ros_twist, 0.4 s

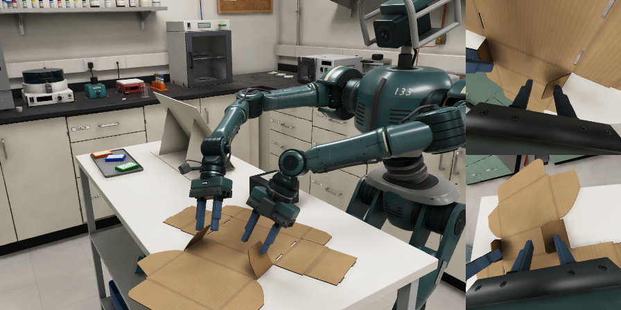R 671 -102 59, 42 40 -81, 29 -91 -30, 42. L 626 36 58, 45 -14 -88, -29 91 -29, 42. Base. Camera 1144 685 555, -55 -77 -32, -81 59 -3

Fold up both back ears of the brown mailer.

right_twist: {linear: {x: -0.016, y: 0.050, z: -0.053}, angular: {x: 0.07, y: 0.03, z: -0.01}}
right_gripper: {position: 0.042}
left_twist: {linear: {x: 0.015, y: -0.049, z: -0.053}, angular: {x: -0.06, y: -0.02, z: 0.00}}
left_gripper: {position: 0.042}
cmd_vel: {linear: {x: 0.000, y: 0.000}, angular: {z: 0.000}}
